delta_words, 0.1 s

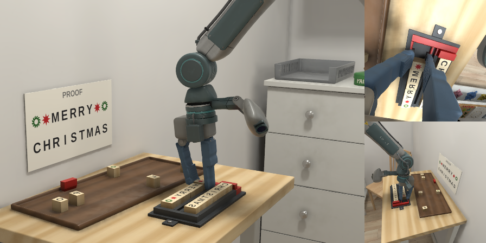R 60 364 1129, 11 99 -6, 87 -12 -48, 24. Camera 394, 0 20 98, 100 -1 0

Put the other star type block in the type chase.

R left 1 down 1 near 1 close 9
